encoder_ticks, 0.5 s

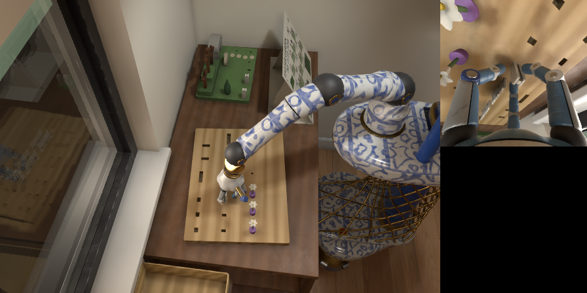R joints -34 60 -3 65 -1 48 27, 601 317 61, 14 1 -99, 99 9 14, 33, tips 0 -25 147, 21 12 147, -21 13 147. Torso joints 548. Base. Camera 485 1036 1299, 11 -60 -79, -99 -13 -4
1667,2732,2011,2786,2036,2594,2358,33,0,-25,147,21,12,147,-21,13,147,548,0,0,2048

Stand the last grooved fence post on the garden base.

1667,2732,2011,2786,2036,2594,2358,1,0,-14,147,10,6,146,-10,6,146,548,0,0,2048
